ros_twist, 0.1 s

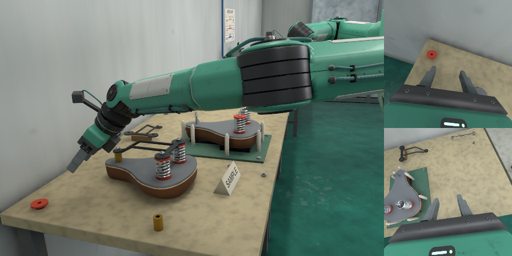R 513 -244 191, 61 1 -79, 2 -100 0, 46. L 833 442 95, 65 15 -75, 23 -97 0, 60. Base. Camera 283 1029 414, 37 -88 -31, -93 -38 -3

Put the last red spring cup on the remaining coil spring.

right_twist: {linear: {x: 0.000, y: 0.000, z: 0.000}, angular: {x: 0.00, y: 0.00, z: 0.00}}
right_gripper: {position: 0.046}
left_twist: {linear: {x: 0.135, y: 0.177, z: -0.088}, angular: {x: -0.01, y: -0.03, z: 0.16}}
left_gripper: {position: 0.060}
cmd_vel: {linear: {x: 0.000, y: 0.000}, angular: {z: 0.00}}
